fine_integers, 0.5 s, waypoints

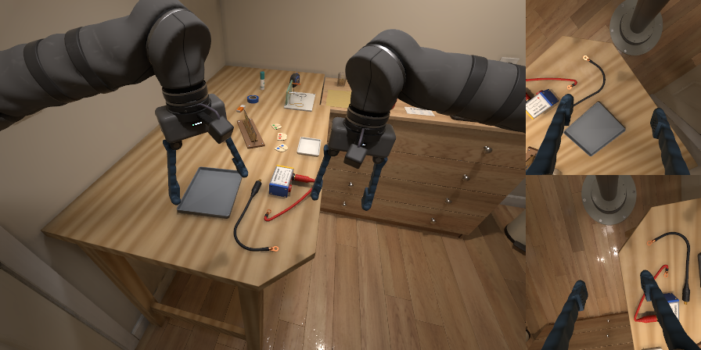R 450 -155 196, -5 3 -100, 24 97 2, 87. L 444 110 236, -2 -5 -100, -51 86 -4, 124. Camera 104 1 564, 74 1 -67, 2 -100 0
44977,-15483,19592,-3692,-30636,-359,8688,44381,11031,23636,8156,-29982,729,12400

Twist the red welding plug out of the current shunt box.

54194,-16366,15967,-9654,-28560,-1027,6682,53002,6658,19320,21357,-21135,1271,12400
